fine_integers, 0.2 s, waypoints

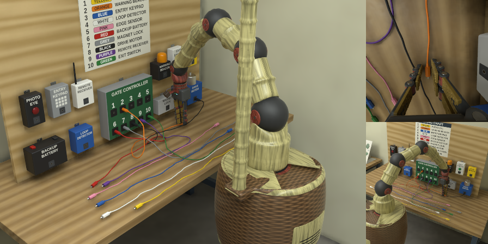R 691 -131 788, 0 -7 -100, 100 1 0, 23. Base. Camera -887 1088 1733, 71 -55 -43, -61 -79 0
69141,-13122,78784,21793,21951,-752,2339,0,0,0

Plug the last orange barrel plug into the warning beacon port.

69248,-13268,78197,21787,21940,-769,2337,5,-16,-1
